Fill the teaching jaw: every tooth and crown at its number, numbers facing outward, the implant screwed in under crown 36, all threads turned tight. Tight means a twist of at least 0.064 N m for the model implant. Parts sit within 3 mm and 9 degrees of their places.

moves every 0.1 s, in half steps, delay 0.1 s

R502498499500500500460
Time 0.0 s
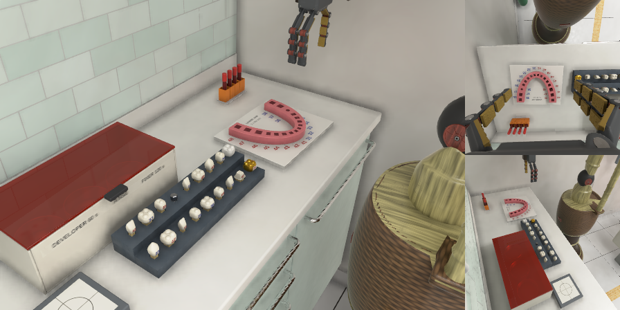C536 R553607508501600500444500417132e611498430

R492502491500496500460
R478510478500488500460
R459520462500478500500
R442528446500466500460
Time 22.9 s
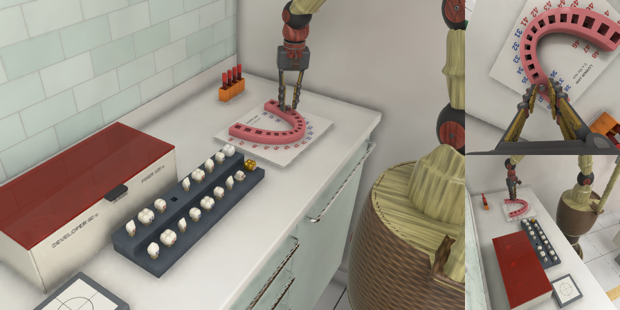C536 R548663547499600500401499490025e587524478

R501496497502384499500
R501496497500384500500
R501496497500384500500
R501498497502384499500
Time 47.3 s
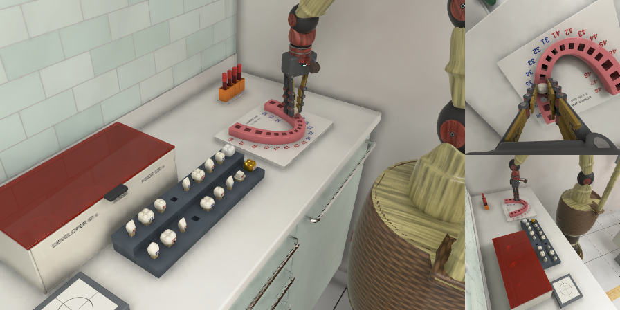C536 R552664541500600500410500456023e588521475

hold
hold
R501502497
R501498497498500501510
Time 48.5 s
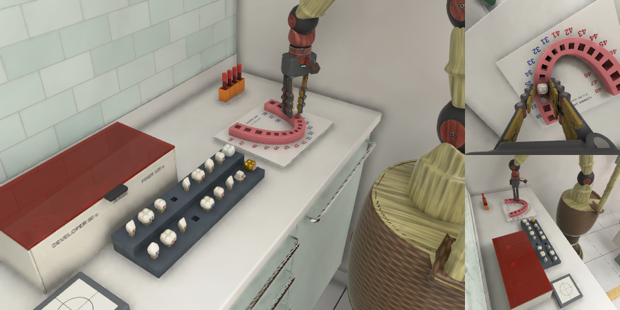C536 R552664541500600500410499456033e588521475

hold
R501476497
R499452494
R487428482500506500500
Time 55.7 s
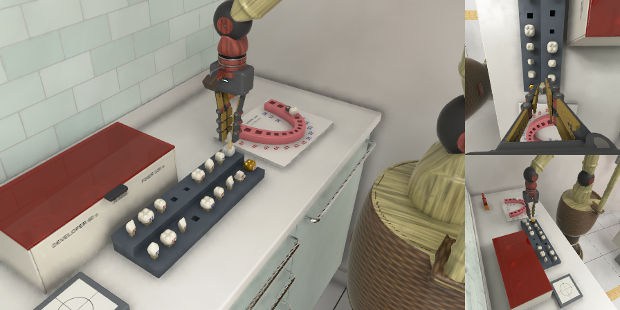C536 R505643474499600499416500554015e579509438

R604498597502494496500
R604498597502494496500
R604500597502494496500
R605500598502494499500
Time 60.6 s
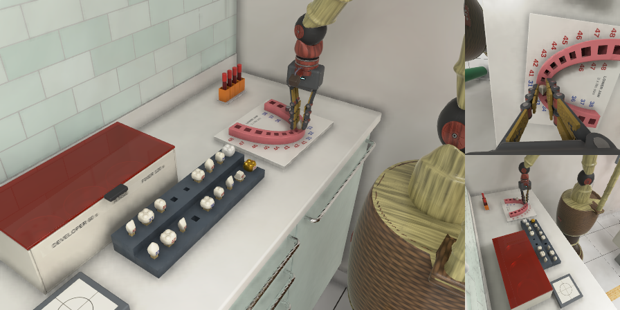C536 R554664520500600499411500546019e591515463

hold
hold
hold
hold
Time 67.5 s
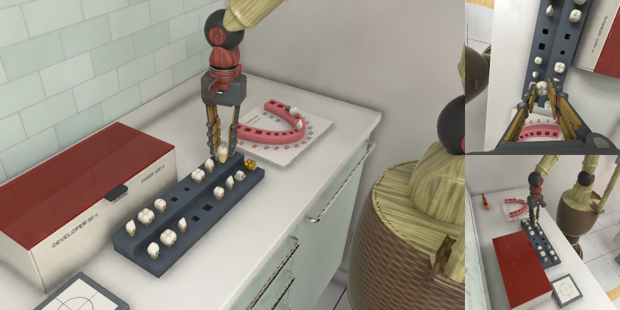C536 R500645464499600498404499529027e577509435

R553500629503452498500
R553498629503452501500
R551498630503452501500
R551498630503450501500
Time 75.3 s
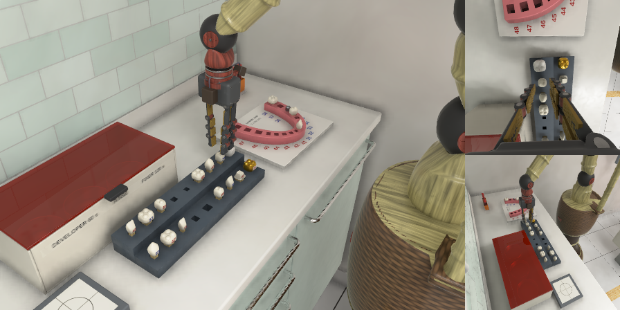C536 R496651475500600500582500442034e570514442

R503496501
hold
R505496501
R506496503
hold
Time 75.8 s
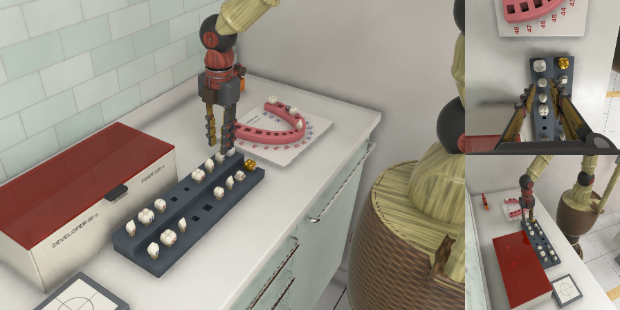C536 R496651475500600500582500442034e570514442

hold
hold
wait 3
R503508501
R502522499
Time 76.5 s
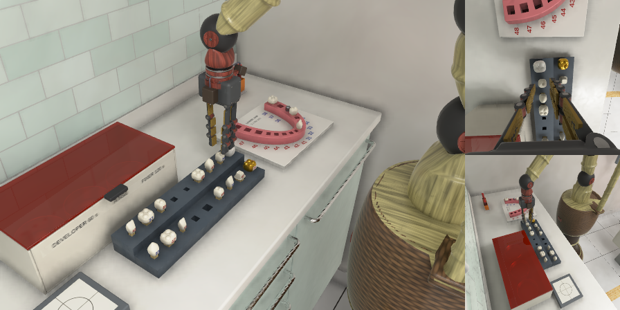C536 R496651475500600500582500442034e570514442

R502534499
R502534499
R503528501
R504520500
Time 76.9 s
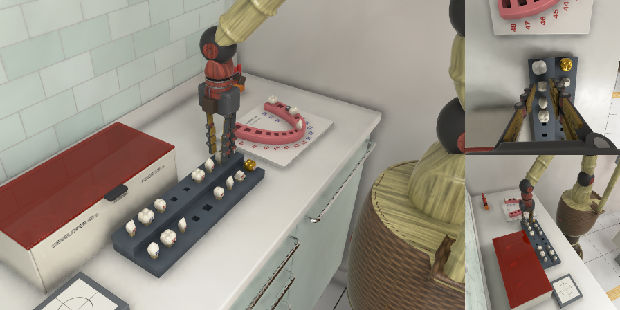C536 R496658475500600500582500442034e567517443

R504510500
hold
hold
R503498501500500500466
Re490498506
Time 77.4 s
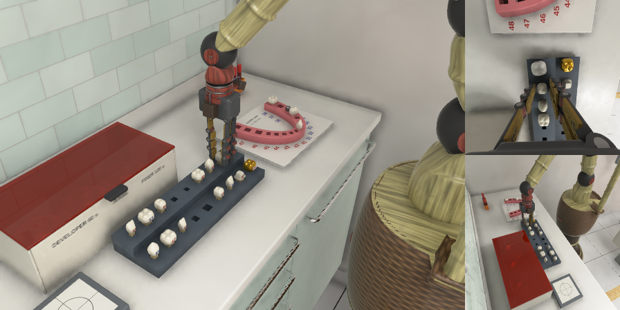C536 R496660475500600500582500442034e566518444

hold
R503496501
hold
hold
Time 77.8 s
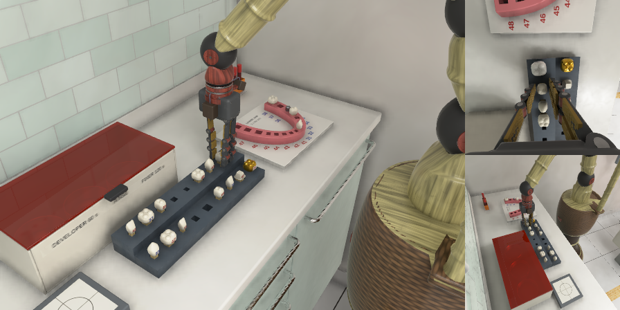C536 R496661475500600500582500442029e565518444

hold
hold
hold
hold
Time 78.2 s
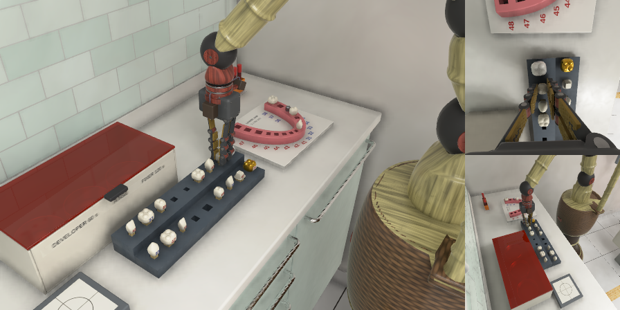C536 R496661475500600500582500442021e565518444

hold
hold
R503476501
R504454502
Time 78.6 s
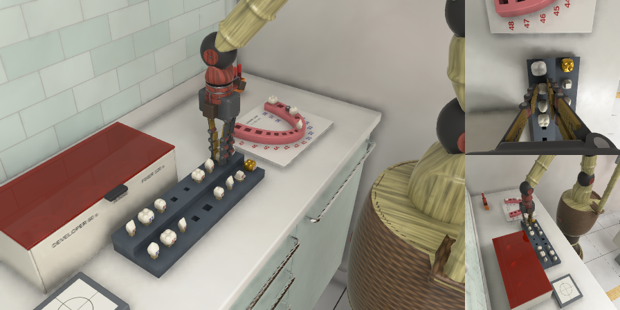C536 R496660475500600500582500442021e565518444

R511428510501496502500
R526422520500490500500
R549432548500480500500
R572454574499470498500
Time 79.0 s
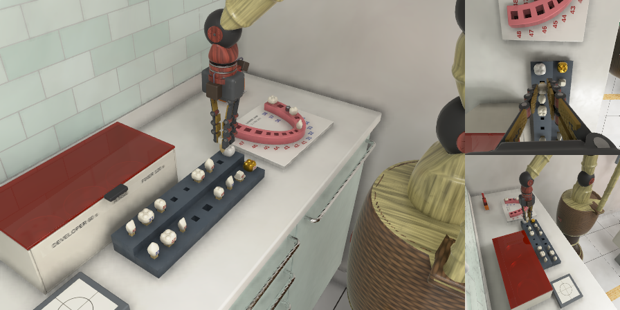C536 R499647477499600500584501446021e573512442

R586478591499464498500
R588492594502460499500
R590500593502456499500
R590498593502454499500
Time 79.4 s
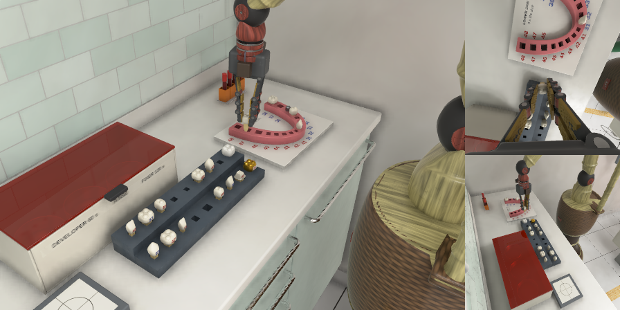C536 R516643495499600499595501470021e582509446

R590498593502454499500
R590500593503456498500
R590500593503458498500
R590500593503458498500
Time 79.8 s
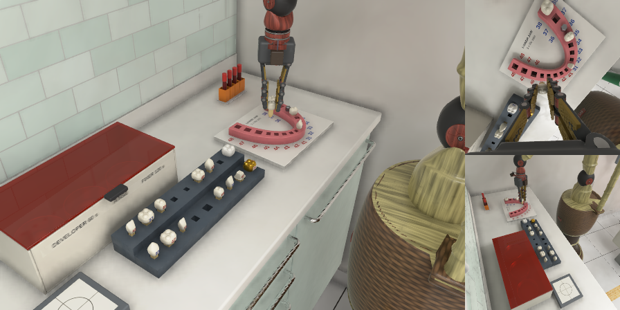C536 R533643514499600499600501501021e589509452

R587502588502464499500
R580504580502470499500
R564512565503478498500
R546520547502484496500
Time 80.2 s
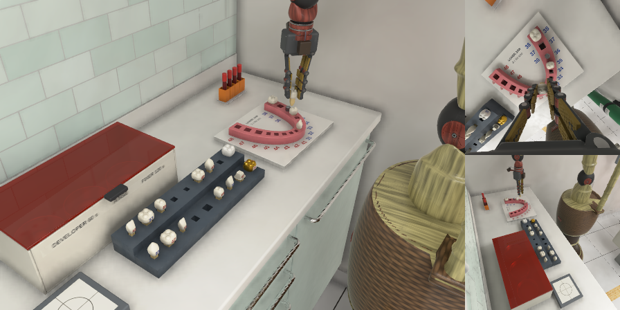C536 R550644531499600499597502525021e594510459

R526526524
R510526508
R501518497
hold
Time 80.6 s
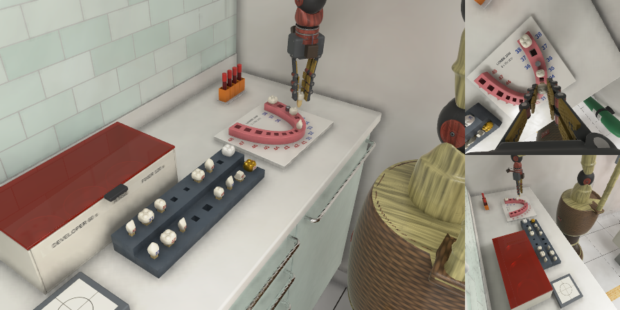C536 R555649536500600499595500530021e594513465

hold
hold
hold
hold
R500498496
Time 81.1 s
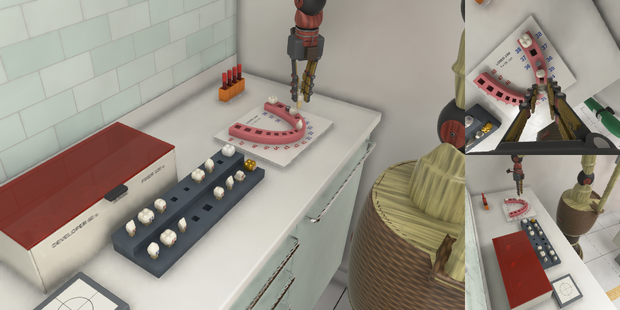C536 R555650536500600500595500530021e594513465

R499498494
hold
hold
hold
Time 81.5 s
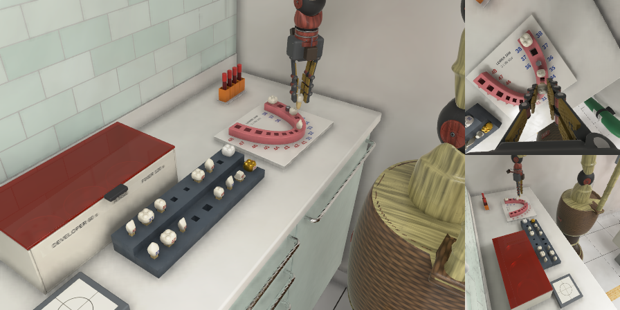C536 R554650536500600500595500530021e594513465

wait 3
R501502497
R501508497501498502500
R501516497
R501522497
R501526497
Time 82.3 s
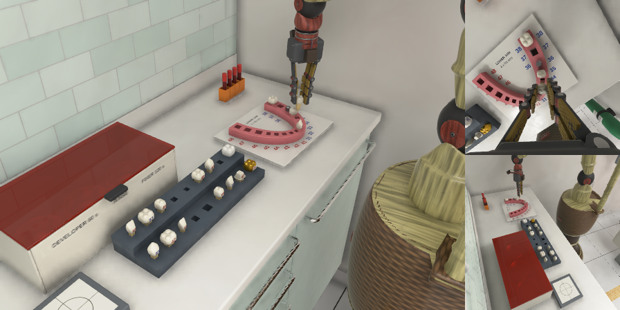C536 R554652536500600500595500531021e593514466

R501526497
R501522497
R501518497
R501520497
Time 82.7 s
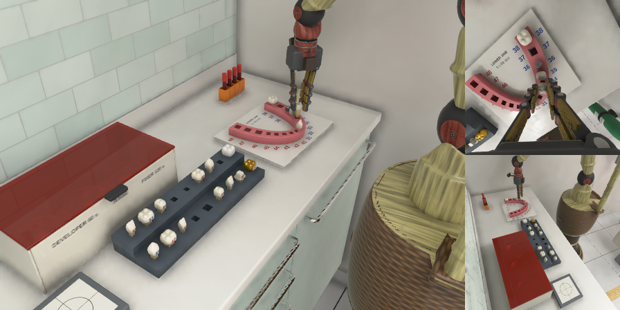C536 R554658536500600500595500531021e592516469

R501526497
R501526497
R501520497
R501508497
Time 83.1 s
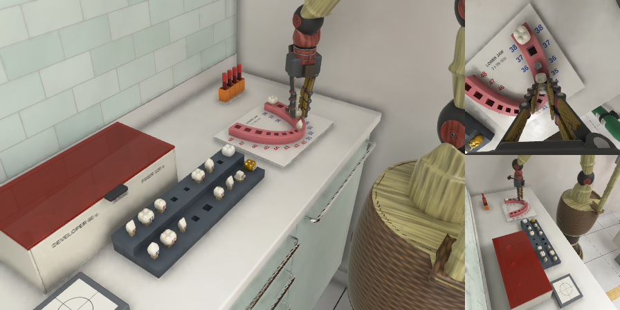C536 R554663536500600500595500531021e590518471

R501504497
hold
hold
R501502497
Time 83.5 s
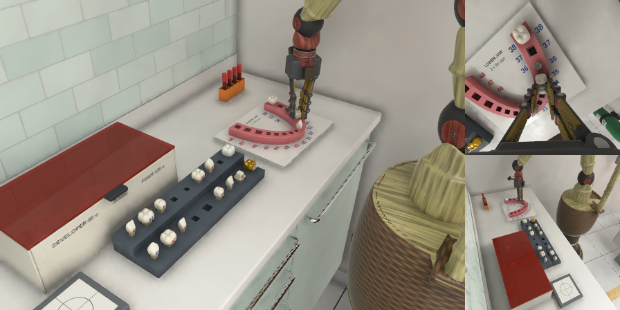C536 R554664536500600500595500531021e590519472

R501498497500500500510
hold
hold
hold
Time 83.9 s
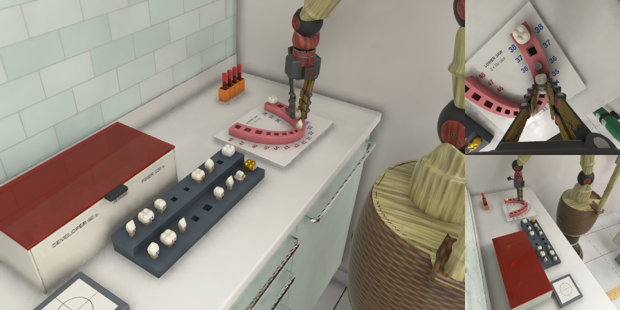C536 R554664536500600500595500531023e590519472

hold
R502494496
hold
hold
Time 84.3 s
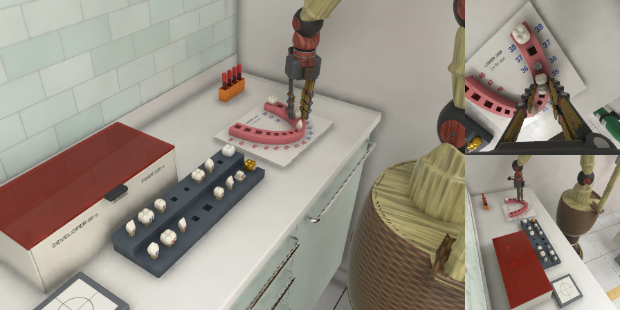C536 R554664536500600500595500531031e590519472

hold
R501474497
R499450494500502500500
R486430476500506500500
R471432447500510500497
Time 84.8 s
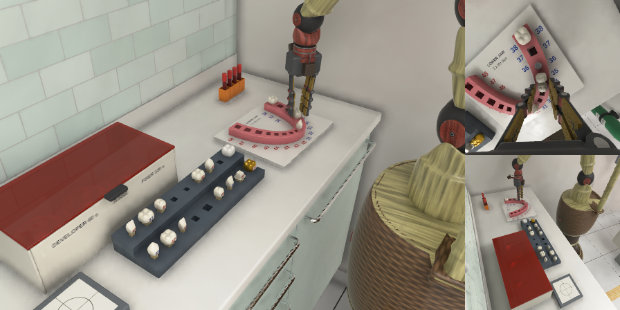C536 R554660536499600500595500530031e591517469

R448446419500516500500
R433470395500520500500
R425488384498522501500
R424496383498524501500
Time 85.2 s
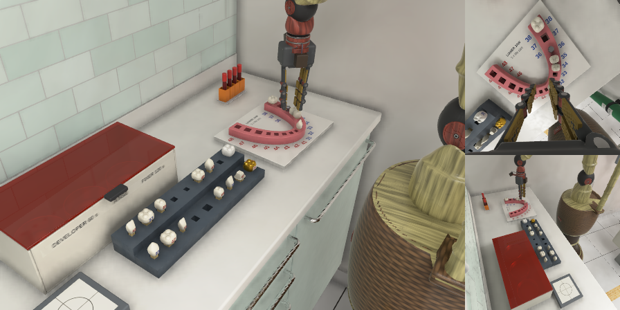C536 R545649521500600501598500520030e591511457

R426498383497528502500
R426498383497528502500
R426498383497528502500
R426498383498530501500
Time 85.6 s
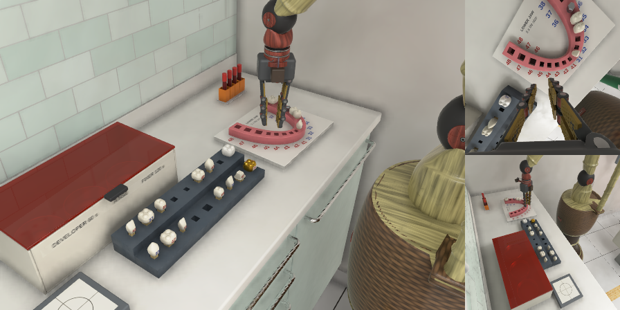C536 R529649498500600501600500502028e588509447

R426498383497532502500
R426498383497530502500
R427498385497530502500
R427498385497530502500
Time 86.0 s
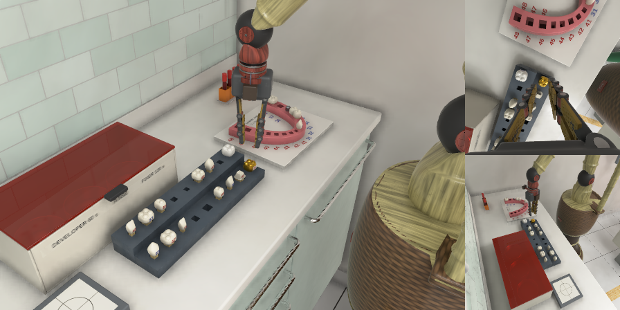C536 R513649474500600501598500481028e582509439

R426496386497530502500
R426498383497528502500
R425498384497526502500
R427498385497524502500
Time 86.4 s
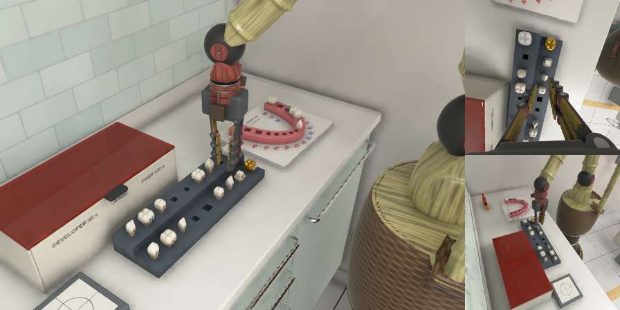C536 R498649451500600501592500461028e575510431

R429498391497522502500
R434498397497520502500
R444500410498516501500
R456504429498512501500
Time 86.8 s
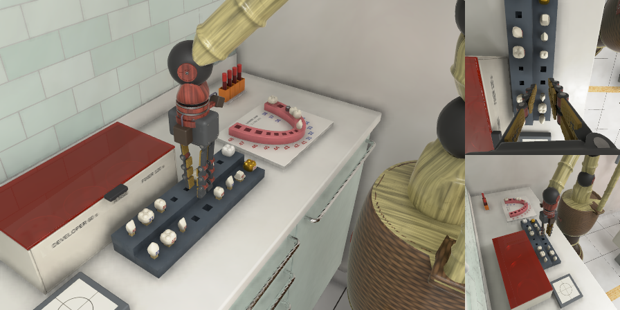C536 R483649429500600501585500447028e565514423

R475514457
R490522483
R499516498
R501504502
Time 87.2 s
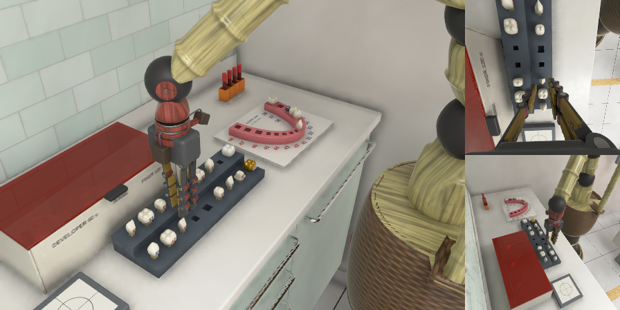C536 R476652418501600501582500442028e559518419

hold
hold
hold
hold
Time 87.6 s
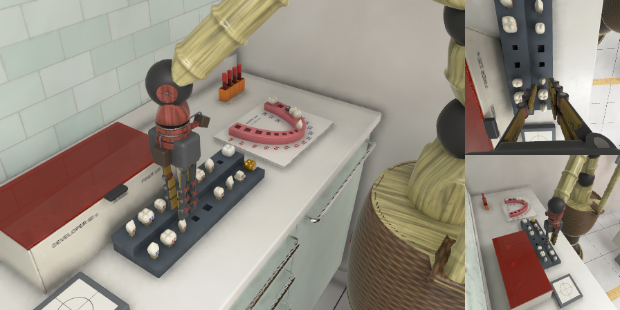C536 R476653418500600500582500442028e559518419

R505496504
hold
hold
hold
